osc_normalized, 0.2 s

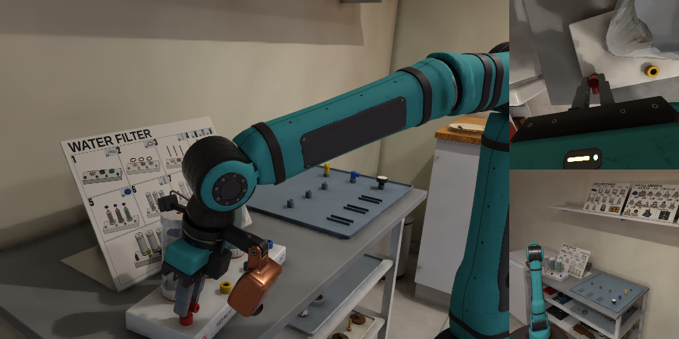R 421 461 70, 24 4 -97, 14 -99 0, 17. Camera 10 891 461, 54 -79 -28, -82 -57 4

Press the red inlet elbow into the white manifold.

[0.000, 0.001, 0.019, 0.000, 0.000, 0.000, 0.83]
